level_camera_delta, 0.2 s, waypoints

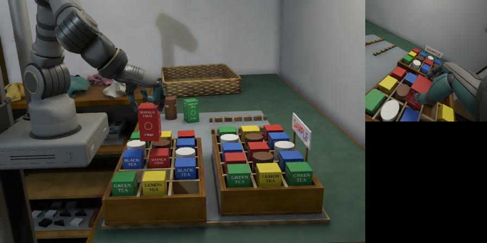R -83 218 780, 4 93 37, 100 0 -10, 24, tips 13 14 104, 13 64 105, 6 37 55. Base. Camera 415, -1 31 95, 100 4 0

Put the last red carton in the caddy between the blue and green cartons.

R458533430500498500485t501507499i501494499m500501499 B500501500
